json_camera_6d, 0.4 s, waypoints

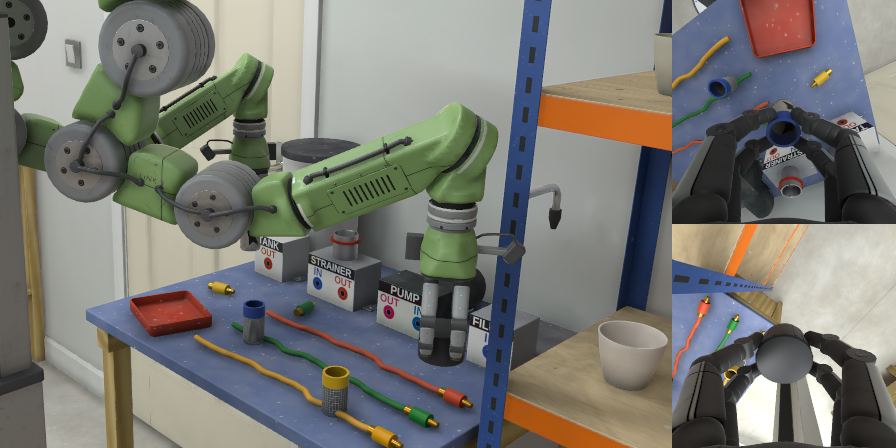R 134 144 1074, -4 95 30, -14 30 -95, 43, tips 19 -29 146, 18 30 146, -18 29 146, -18 -28 146. L -162 -20 1596, -3 95 31, -29 -31 91, 14, tips 19 14 146, 18 -16 146, -18 -18 146, -18 18 147. Base. Camera 667, 4 -95 -30
{"right": {"position": [0.134, 0.144, 1.074], "rotation": [0.989, 0.079, -0.122, -0.140, 0.295, -0.945], "gripper": 0.043, "thumb": [0.019, -0.029, 0.146], "index": [0.018, 0.030, 0.146], "middle": [-0.018, 0.029, 0.146], "ring": [-0.018, -0.028, 0.146]}, "left": {"position": [-0.162, -0.020, 1.596], "rotation": [-0.957, 0.066, -0.283, -0.289, -0.307, 0.907], "gripper": 0.014, "thumb": [0.019, 0.014, 0.146], "index": [0.018, -0.016, 0.146], "middle": [-0.018, -0.018, 0.146], "ring": [-0.018, 0.018, 0.147]}, "base": [0.000, 0.000, 0.000]}

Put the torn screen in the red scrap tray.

{"right": {"position": [0.133, 0.143, 1.074], "rotation": [0.989, 0.078, -0.122, -0.140, 0.295, -0.945], "gripper": 0.028, "thumb": [0.018, -0.010, 0.140], "index": [0.022, 0.001, 0.136], "middle": [-0.014, 0.000, 0.135], "ring": [-0.014, 0.000, 0.136]}, "left": {"position": [-0.294, 0.059, 1.565], "rotation": [-0.957, 0.053, -0.286, -0.288, -0.305, 0.908], "gripper": 0.001, "thumb": [0.019, 0.007, 0.143], "index": [0.018, -0.004, 0.142], "middle": [-0.018, -0.004, 0.141], "ring": [-0.018, 0.004, 0.142]}, "base": [0.000, 0.000, 0.000]}
